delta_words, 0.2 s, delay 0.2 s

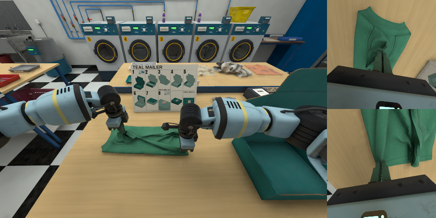R 88 472 254, -1 100 0, 0 0 100, 4. L -208 450 337, -1 100 0, 0 0 100, 2. Base. Head 0 42. Camera 513, 0 67 74, 100 0 0

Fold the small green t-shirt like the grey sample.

R down 8 away 2 close 4 L down 21 away 8 tipaway 0 open 3 B500500500
